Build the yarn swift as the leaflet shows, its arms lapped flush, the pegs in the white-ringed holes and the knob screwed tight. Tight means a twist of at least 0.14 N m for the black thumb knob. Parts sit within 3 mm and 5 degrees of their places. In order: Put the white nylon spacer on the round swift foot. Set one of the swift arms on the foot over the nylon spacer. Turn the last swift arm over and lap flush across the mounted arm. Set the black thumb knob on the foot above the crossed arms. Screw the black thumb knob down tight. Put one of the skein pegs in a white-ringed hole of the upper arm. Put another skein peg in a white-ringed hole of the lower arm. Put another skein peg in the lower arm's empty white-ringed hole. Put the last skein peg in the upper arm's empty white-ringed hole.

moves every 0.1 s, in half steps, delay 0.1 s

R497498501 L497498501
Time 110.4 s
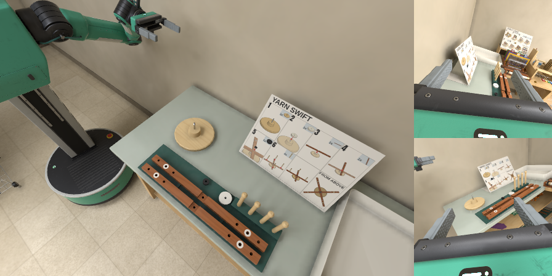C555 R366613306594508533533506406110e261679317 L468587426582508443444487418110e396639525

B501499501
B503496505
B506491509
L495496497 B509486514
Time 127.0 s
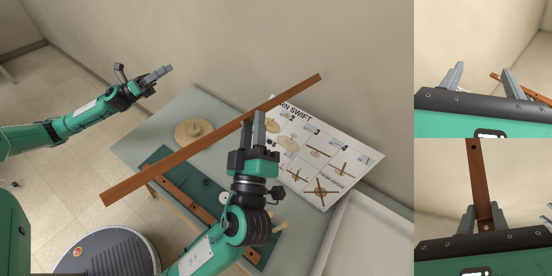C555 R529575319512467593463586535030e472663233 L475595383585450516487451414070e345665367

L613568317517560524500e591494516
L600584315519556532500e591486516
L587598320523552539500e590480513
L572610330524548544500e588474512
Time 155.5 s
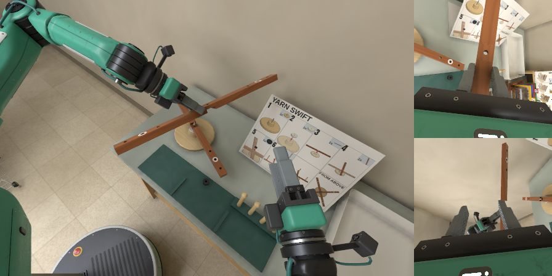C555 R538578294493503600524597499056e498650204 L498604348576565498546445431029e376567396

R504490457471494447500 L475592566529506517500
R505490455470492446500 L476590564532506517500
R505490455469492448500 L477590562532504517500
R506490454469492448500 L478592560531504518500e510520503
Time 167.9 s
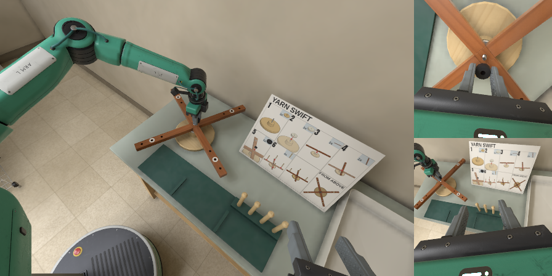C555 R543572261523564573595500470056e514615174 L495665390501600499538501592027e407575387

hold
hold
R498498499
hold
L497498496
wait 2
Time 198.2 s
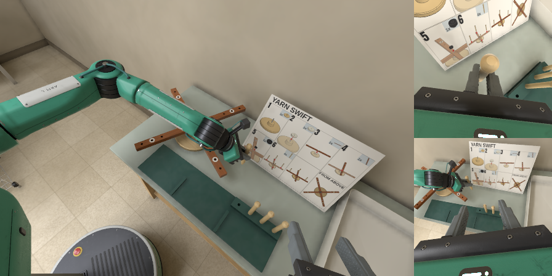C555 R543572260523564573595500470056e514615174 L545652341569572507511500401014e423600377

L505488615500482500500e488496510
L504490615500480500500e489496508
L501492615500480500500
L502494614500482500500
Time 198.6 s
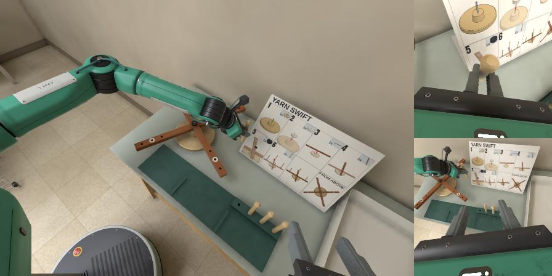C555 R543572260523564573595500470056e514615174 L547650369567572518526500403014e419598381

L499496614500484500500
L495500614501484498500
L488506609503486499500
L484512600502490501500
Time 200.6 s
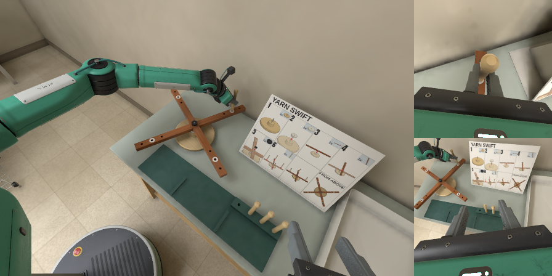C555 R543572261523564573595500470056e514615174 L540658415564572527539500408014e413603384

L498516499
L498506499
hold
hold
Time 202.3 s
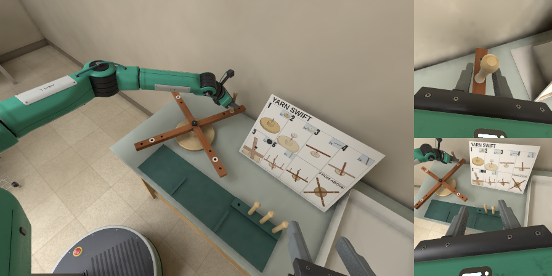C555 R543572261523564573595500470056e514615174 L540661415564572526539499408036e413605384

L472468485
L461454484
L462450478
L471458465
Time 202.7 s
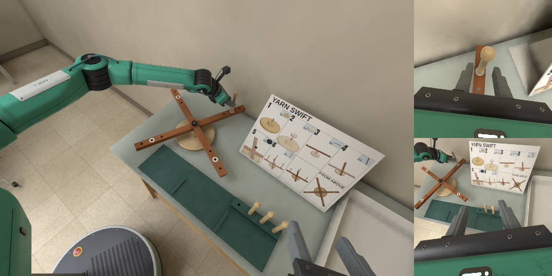C555 R543572261523564573595500470056e514615174 L533653412564572527539500408036e405600389

L488466449500502500500
L506478427500504500500
L519490406500508500500
L525498396500512500500e531498484
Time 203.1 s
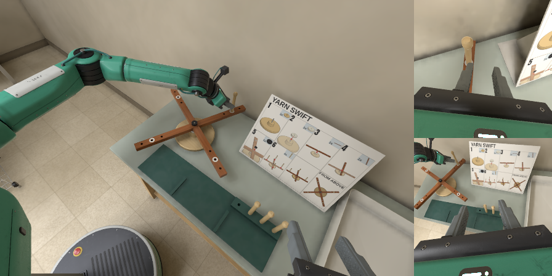C555 R543572261523564573595500470056e514615174 L533649400565572525537500407036e403598390

L526504394500514500500e534498482
L522508392500514500500
L518514392500514500500
L517514394500514500500
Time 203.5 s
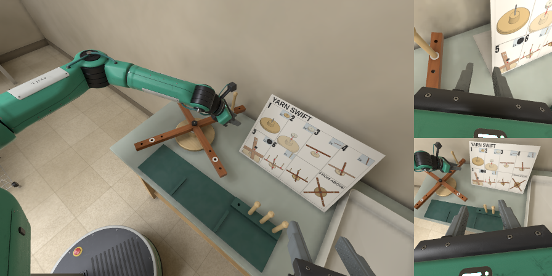C555 R543572261523564573595500470056e514615174 L538650377567572519528500404036e409598387

L512516394500514500500
L507518391500516500500e537510476
L506518393500516500500e538508475
L503516394500516500500e536514474
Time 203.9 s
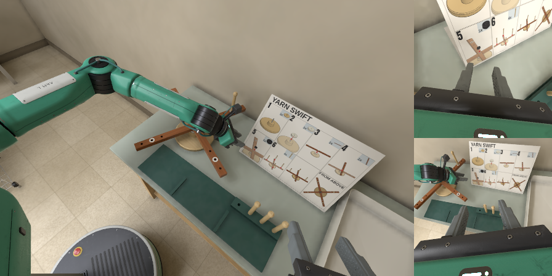C555 R543572260523564573595500470056e514615174 L540654353568572512517500401036e416600383

L498518391500514500500e534518473
L494518393500514500500e532516474
L490520393500516500500e533516472
L487522394500516500500e531518471
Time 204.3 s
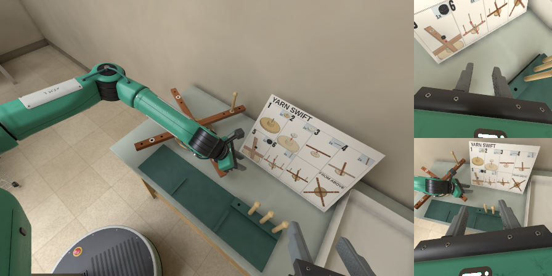C555 R543572260523564573595500470056e514615174 L540658330569572504506500400036e423603377

L487524394500514500500e533522467
L486526396500512500500e535524464
L488528401500510500500e534528461
L498528418498506499500e532528460
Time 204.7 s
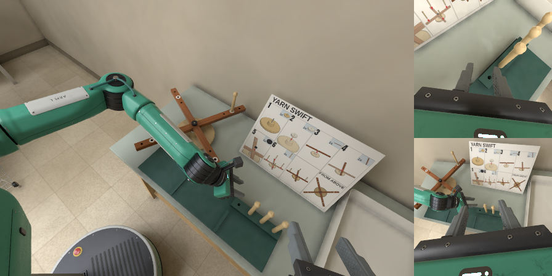C555 R543572260523564573595500470056e514615174 L538664307569572497496501400036e429607371

L507526438498504499500e532522460
L517524464
L524516483
L515508497
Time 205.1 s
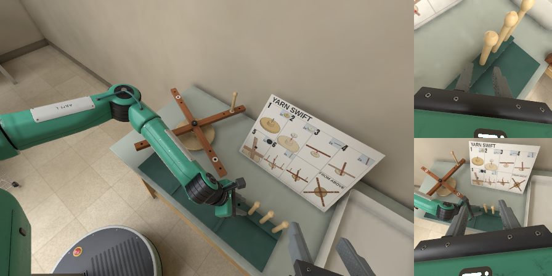C555 R543572260523564573595500470056e514615174 L541670296569572495493500400036e436612362

hold
L497498501500500500500
hold
L500498500
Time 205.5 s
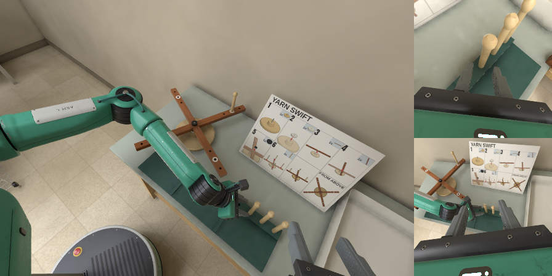C555 R543572260523564573595500470056e514615174 L542671295569572495493500400036e437613361

L511502501
L524508501
L529510501
L528510499
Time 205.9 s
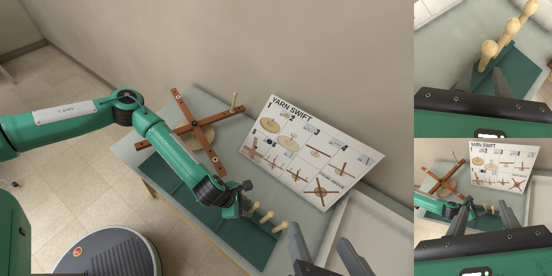C555 R543572260523564573595500470056e514615174 L546672295569572495493500400036e438613359

L523508499500500500500
L516508499
L508502502
L502498501
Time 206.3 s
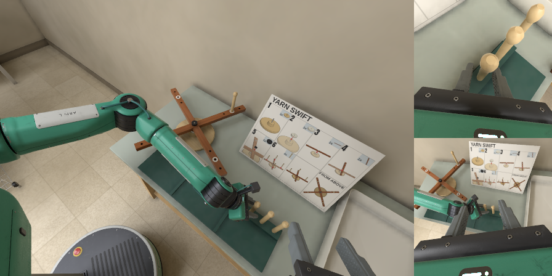C555 R543572260523564573595500470056e514615174 L551675295569573495493500400036e441614355

hold
L498498499500500500464
hold
hold
hold
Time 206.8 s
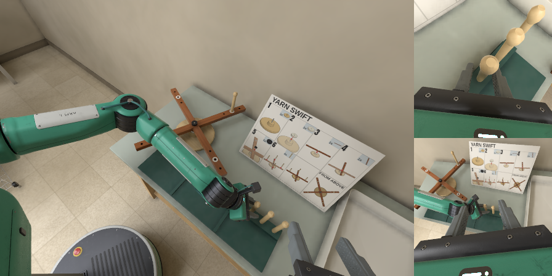C555 R543572260523564573595500470056e514615174 L551675295569573495493500400036e441615354

hold
hold
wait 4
L496498503
hold
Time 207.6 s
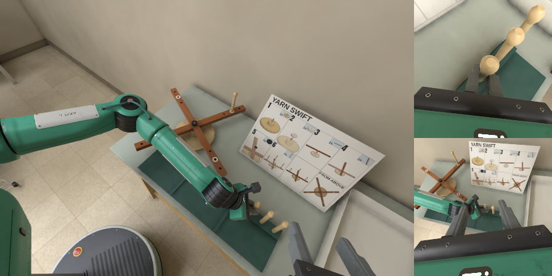C555 R543572260523564573595500470056e514615174 L551675295569573495493500400014e441615354

hold
hold
L497474501
L496452503
L492438512e495462518
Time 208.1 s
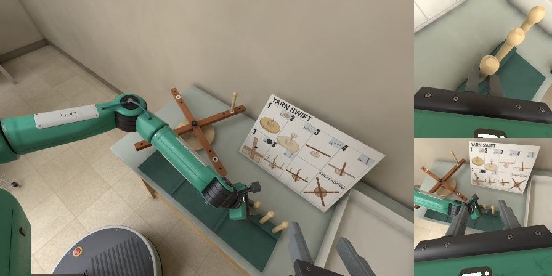C555 R543572260523564573595500470056e514615174 L551673295569573495493500400014e441614355

L484438526e488462528
L471444552500496500500e472466544
L458454577500492500500e456474558
L449464593500488500500e447480563
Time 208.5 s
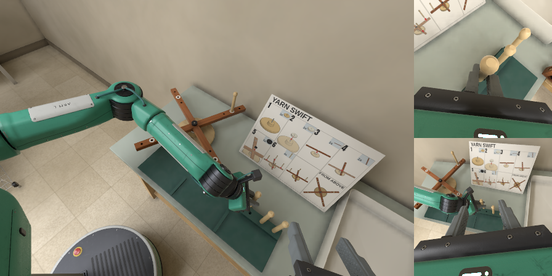C555 R543572260523564573595500470056e514615174 L548660301569572497495500400014e438606362

L447472598500486500500e441486562
L446480600500482500500e438488558
L446484600500480500500e439490552
L445486602499480502500e439492547
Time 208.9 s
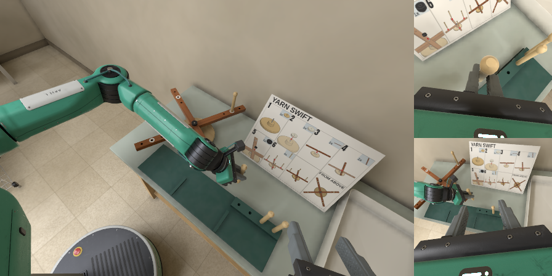C555 R543572260523564573595500470056e514615174 L537654322569572504505500400014e425602376

L446486605499480502500e433492546
L444488604500478500500e433494542
L445490602500478500500e436494537
L445492602500478500500e432494535
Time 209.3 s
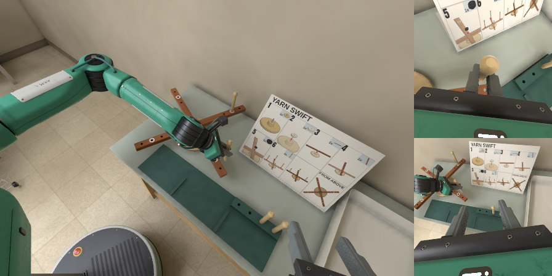C555 R543572261523564573595500470056e514615174 L526652345567573514520500402014e410600386

L445492602500478500500e438494529
L443494601500480500500e437494526
L442494603500480500500
L443494601500480500500
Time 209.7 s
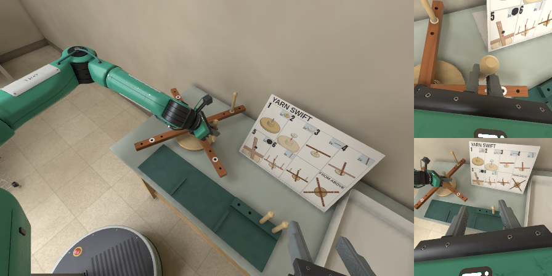C555 R543572261523564573595500470056e514615174 L513651370564573525537499407014e391598395

L441494600502478501500
L442494598502478501500e446494513
L442494598500478500500e444490512
L441496600500480500500e448494509
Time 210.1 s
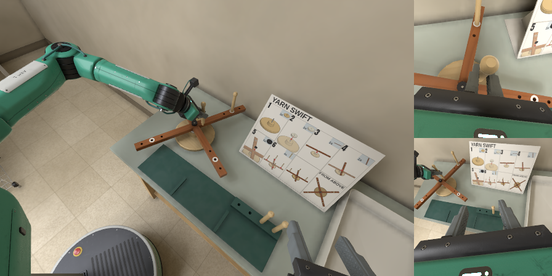C555 R543572261523564573595500470056e514615174 L503650389560573534550500413014e381598398

L441500600499480502500e449498507
L441500600500482500500e450496505
L440502595500484500500
L440506590500488500500
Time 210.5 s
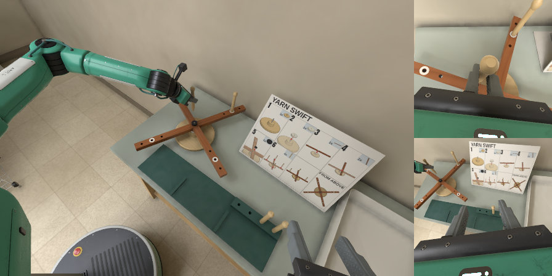C555 R543572261523564573595500470056e514615174 L489650414553573543563499422014e365596400

L444508581502494501500
L453512561
L466512539500498500500
L482506518
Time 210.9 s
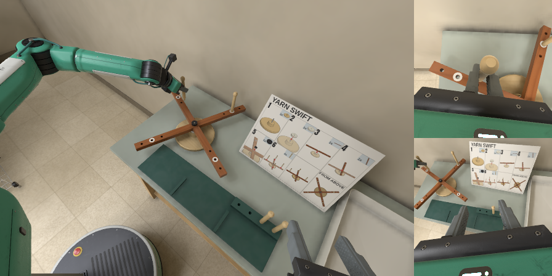C555 R543572261523564573595500470056e514615174 L479652429551573545566500425014e358597400

hold
hold
hold
hold
hold
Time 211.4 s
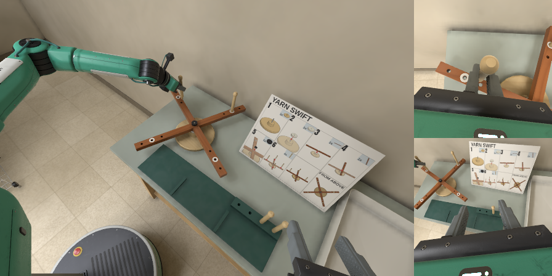C555 R543572261523564573595500470056e514615174 L477653431551573545567500425014e356597400

L500496496
hold
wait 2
L486500513
L472504528e487492500
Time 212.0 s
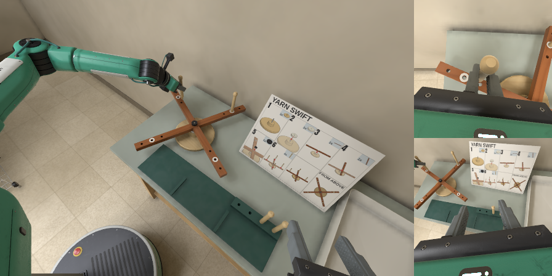C555 R543572261523564573595500470056e514615174 L477653431551573545567500425014e357597400

L467506533e480494499
L473504526
L485508515
L495510504
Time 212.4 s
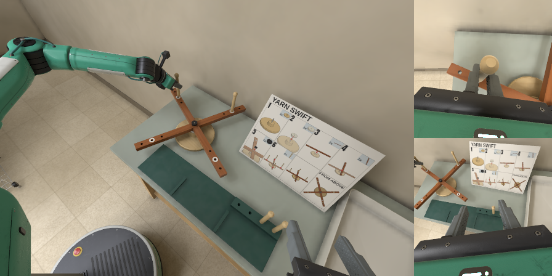C555 R543572261523564573595500470056e514615174 L471655438551573545567500425014e352597399

L499516497
L499520497
L499518497
L499514497
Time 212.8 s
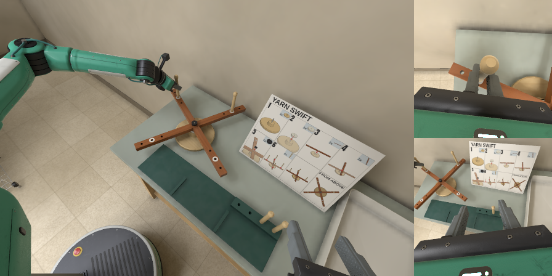C555 R543572261523564573595500470056e514615174 L471659438551573545567500425014e352598399

hold
L499502497
hold
hold
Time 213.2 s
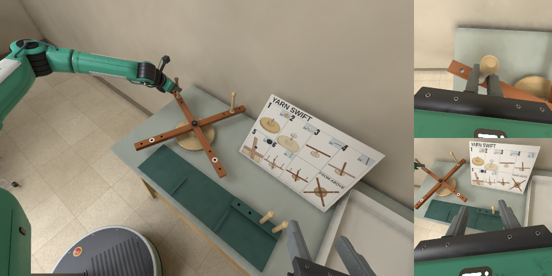C555 R543572261523564573595500470056e514615174 L471661438551573545567500425014e353598399

hold
hold
hold
hold
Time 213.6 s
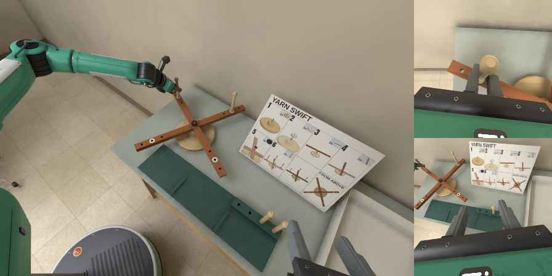C555 R543572261523564573595500470056e514615174 L471661438551573545567500425014e353598399

hold
L499496497500500500522
hold
hold
hold
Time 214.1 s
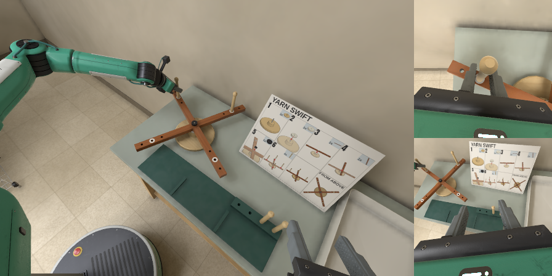C555 R543572261523564573595500470056e514615174 L471661438551573545567500425034e353598399

hold
hold
hold
hold
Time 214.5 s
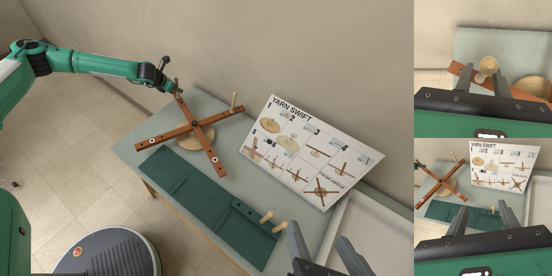C555 R543572261523564573595500470056e514615174 L471661438551573545567500425036e353598399

hold
hold
L486482488
L476464476
L468452470
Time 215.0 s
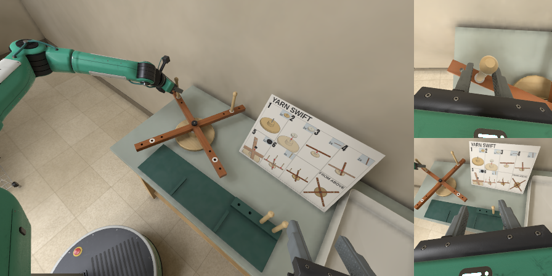C555 R543572261523564573595500470056e514615174 L471660437551573545567500425036e352598399

L471450465
L487458451500502500500
L509468435
L533480420500504500500e531496505
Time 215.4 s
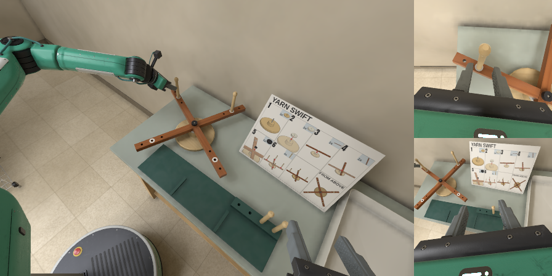C555 R543572261523564573595500470056e514615174 L465650430551573545566500425036e344596399

L550490409500508500500e548494507
L558496402500512500500
L561502401500514500500
L561506401500516500500
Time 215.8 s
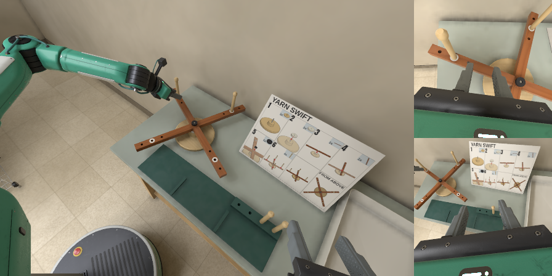C555 R543572261523564573595500470056e514615174 L474648411554573542562500421036e352595400

L561508401500520500500
L561508401500520500500e573508498
L560508403501518498500e575508494
L561510401501518498500e579508491
